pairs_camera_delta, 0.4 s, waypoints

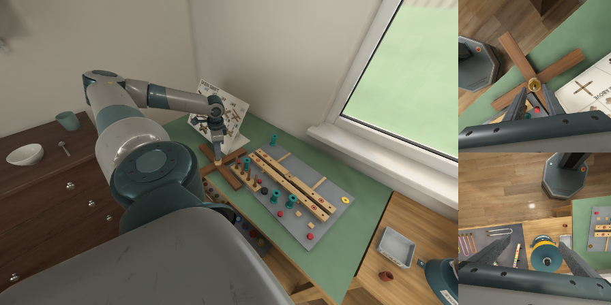R 629 273 148, 0 70 71, -47 -63 62, 128. L -57 6 831, 0 70 71, -19 -70 69, 42. Base. Head 62 45. Camera 689, 0 -70 -71

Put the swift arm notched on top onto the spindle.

R: position x=+0 y=+0 z=+0 rotation rx=+0.1 ry=+0.0 rz=+0.0 | L: position x=+72 y=-27 z=-53 rotation rx=+0.0 ry=+9.5 rz=+9.3 | base forward=+0 left=+0 turn_left=+0.0
